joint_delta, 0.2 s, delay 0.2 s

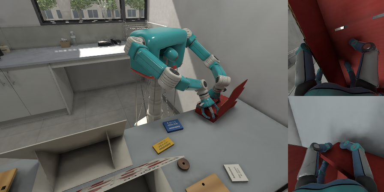R joints 72 19 -93 84 33 -70 -33, 529 -36 44, 62 -3 -78, -51 74 -43, 30, tips 0 -22 123, 22 0 124, 0 22 123, -22 0 123. L joints 53 22 -57 75 -118 101 79, 433 131 22, -21 11 -97, 91 39 -15, 86, tips 0 50 122, 50 0 123, 0 -50 123, -42 0 122. Torso joints 497. Base. Camera 687 -786 630, -61 56 -57, 68 74 0

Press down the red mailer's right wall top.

R492489474522403453569501t500500500i500500500m500500500r501500500 L496491494472508502488502t500501501i500500500m500500500r492500501 B500500500
